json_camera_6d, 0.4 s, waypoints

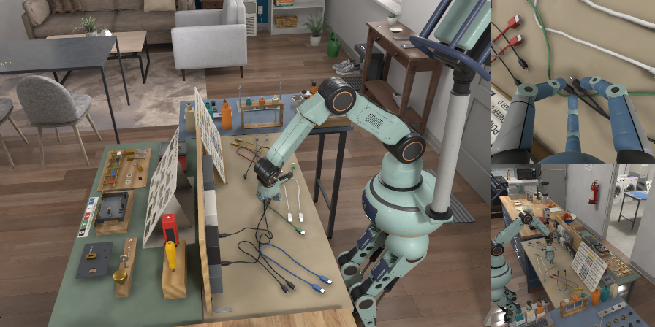R 100 128 1684, 9 42 90, -13 90 -41, 27, tips 0 -22 146, 19 10 147, -18 10 147. Base. Camera 1965, -2 -82 -57
{"arm": {"position": [0.100, 0.128, 1.684], "rotation": [0.988, 0.075, -0.138, -0.125, 0.904, -0.409], "gripper": 0.027, "thumb": [0.000, -0.022, 0.146], "index": [0.019, 0.010, 0.147], "middle": [-0.018, 0.010, 0.147]}, "base": [0.000, 0.000, 0.000]}

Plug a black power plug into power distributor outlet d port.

{"arm": {"position": [0.103, 0.137, 1.701], "rotation": [0.995, 0.049, -0.082, -0.086, 0.831, -0.549], "gripper": 0.026, "thumb": [0.000, -0.022, 0.146], "index": [0.018, 0.011, 0.146], "middle": [-0.018, 0.010, 0.147]}, "base": [0.000, 0.000, 0.000]}
